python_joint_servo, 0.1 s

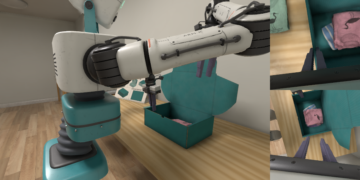R joints 105 41 -74 85 -77 105 -22, 506 -195 351, 10 18 -98, 95 -32 3, 40. L joints 70 32 -73 103 -114 96 69, 481 122 99, 16 1 -99, 3 -100 0, 10. Torso joints 374. Base. Camera -89 -558 405, 52 83 -20, 85 -53 0
right.servo_j([1.826, 0.708, -1.283, 1.482, -1.350, 1.831, -0.385])
right.gripper.move(0.040)
left.servo_j([1.223, 0.554, -1.278, 1.802, -1.988, 1.678, 1.197])
left.gripper.move(0.010)
torso.move(0.374)
base.move(0.000, 0.000, 0.000)

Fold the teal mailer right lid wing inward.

right.servo_j([1.827, 0.708, -1.283, 1.483, -1.350, 1.831, -0.384])
left.servo_j([1.202, 0.620, -1.271, 1.908, -1.978, 1.690, 1.229])
left.gripper.move(0.007)
